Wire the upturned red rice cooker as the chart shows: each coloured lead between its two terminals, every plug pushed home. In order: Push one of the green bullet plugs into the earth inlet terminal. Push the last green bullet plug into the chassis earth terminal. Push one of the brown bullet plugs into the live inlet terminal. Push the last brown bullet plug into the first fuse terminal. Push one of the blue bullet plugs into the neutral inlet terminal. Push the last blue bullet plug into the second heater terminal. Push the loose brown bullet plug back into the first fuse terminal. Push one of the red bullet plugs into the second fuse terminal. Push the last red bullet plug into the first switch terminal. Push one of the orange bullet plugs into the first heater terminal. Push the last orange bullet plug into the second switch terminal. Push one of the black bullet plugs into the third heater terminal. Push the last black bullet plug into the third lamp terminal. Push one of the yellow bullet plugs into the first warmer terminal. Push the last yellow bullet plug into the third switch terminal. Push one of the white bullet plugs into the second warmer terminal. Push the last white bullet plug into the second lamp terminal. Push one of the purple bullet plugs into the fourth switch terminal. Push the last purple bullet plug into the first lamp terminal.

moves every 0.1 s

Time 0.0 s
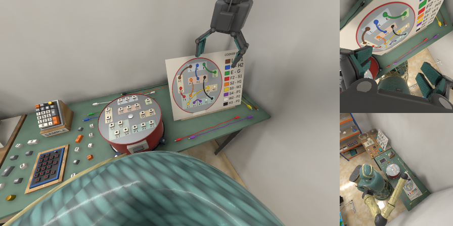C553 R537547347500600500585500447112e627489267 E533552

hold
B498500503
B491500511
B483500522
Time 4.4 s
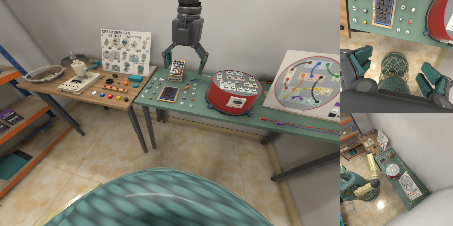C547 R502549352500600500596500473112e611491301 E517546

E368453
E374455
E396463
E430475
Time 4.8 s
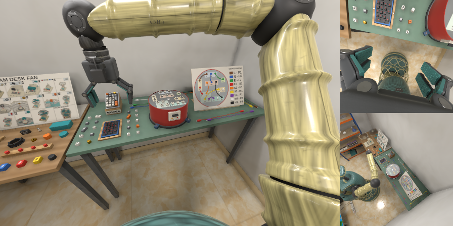C536 R441553335500600500597500525112e561495345 E487536

hold
hold
hold
hold
hold
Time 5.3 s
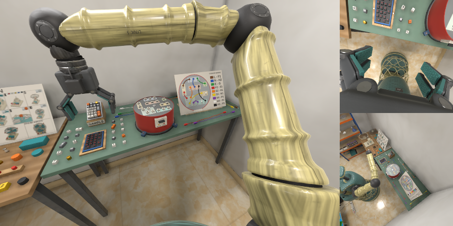C534 R432553329500600500594500533112e551495350 E482534

hold
R499500502500501500460
R497503514500505500460
R493506529500510500460
R489508544500516500460
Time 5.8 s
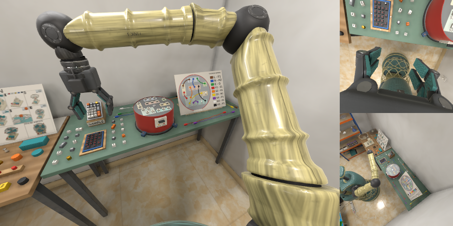C534 R430554335500600500597500526071e550496351 E482534

R487510553500520500460
R486511556501521500465
R486511557501521500500
R486510557501521500500
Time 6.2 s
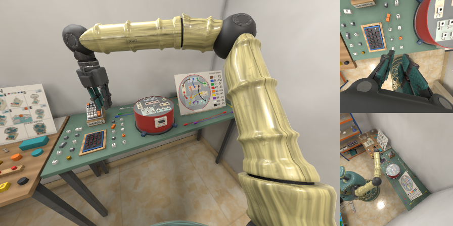C534 R424559359500600500600500495021e544500353 E482534

R486510556501521500500e480506504
R486511556501521500500e478507503
R486511555501521500500
R486511555501521500500
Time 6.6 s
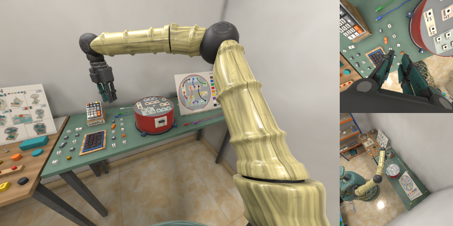C534 R417563383500600499594499465021e534504355 E482534

R485511555502521500500
R485513554502521500500
R486516553501521500500
R486522551501521500500
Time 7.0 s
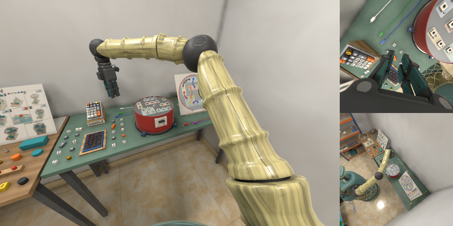C534 R411569406501600499578499438021e521513358 E482534

R486528548502522500500
R487536541502521500500
R490542534502520500500e475527505
R494545524502519501500e484522506
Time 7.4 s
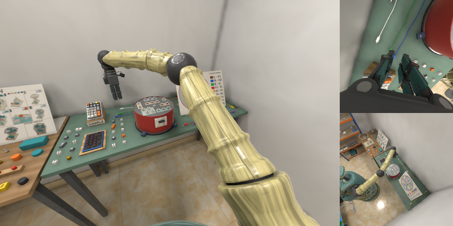C534 R406584424501600499555499417021e507526360 E482534

R496542514501516501500
R498534506501510500500
R499525502501504500500
R500513500
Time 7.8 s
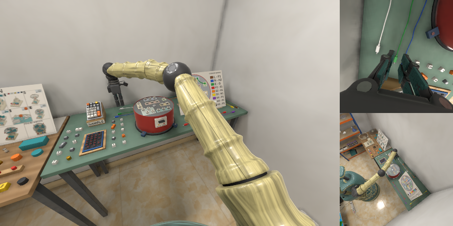C534 R404599428500600499541499409021e505533362 E482534

R500503500
hold
hold
R502511499
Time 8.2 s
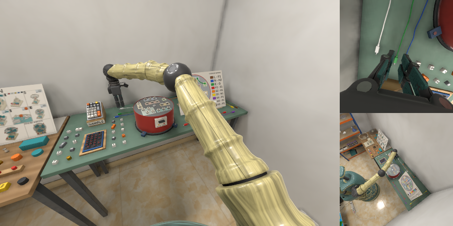C534 R404600428500600500541500409021e505533363 E482534

R504522499500499500500
R504528499
R503525498500499500500
R501515498
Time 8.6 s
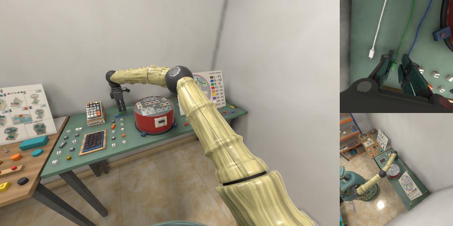C534 R406610428500600500542500409021e507537365 E482534

R500505499
hold
hold
hold
R500502500
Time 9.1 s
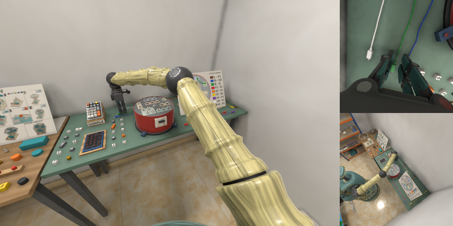C534 R406612427500600500542500409021e507537365 E482534

R500504500
R500506501
R501506501
R501505500
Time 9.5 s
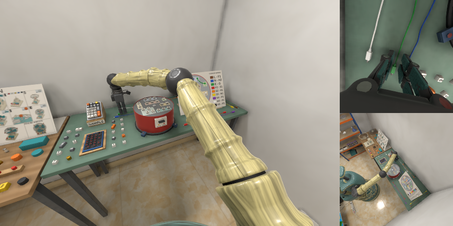C534 R406614428500600500542500409021e507538366 E482534

R500505499
R500504500
R500504500
R500503500
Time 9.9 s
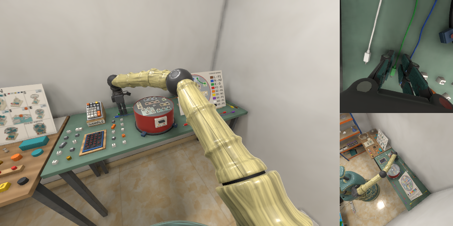C534 R406616428500600500542500409021e507539366 E482534

hold
R500502500
R500500500
hold
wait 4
